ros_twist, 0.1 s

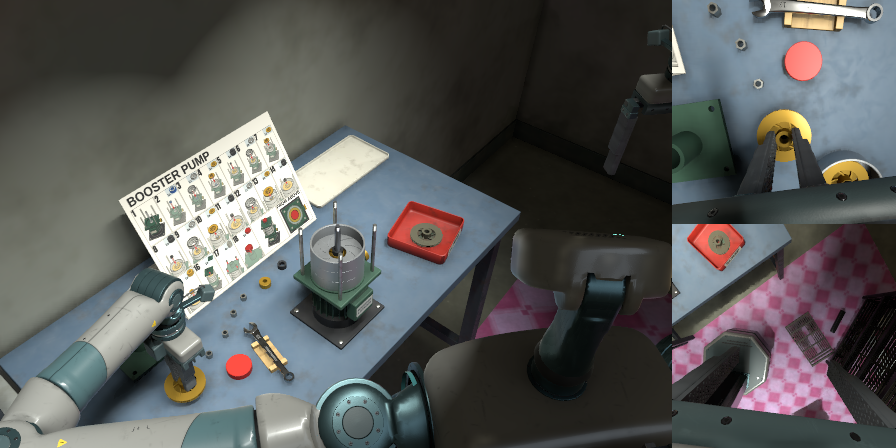R 455 -344 419, 1 0 -100, 0 -100 0, 128. L 380 518 41, 1 0 -100, -76 -65 0, 23. Base. Camera -313 318 1088, 71 -10 -69, -14 -99 0

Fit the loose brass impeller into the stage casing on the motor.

right_twist: {linear: {x: 0.000, y: 0.000, z: 0.000}, angular: {x: 0.00, y: 0.00, z: 0.00}}
right_gripper: {position: 0.128}
left_twist: {linear: {x: 0.037, y: -0.168, z: 0.201}, angular: {x: 0.00, y: 0.00, z: 0.00}}
left_gripper: {position: 0.000}
cmd_vel: {linear: {x: 0.000, y: 0.000}, angular: {z: 0.00}}
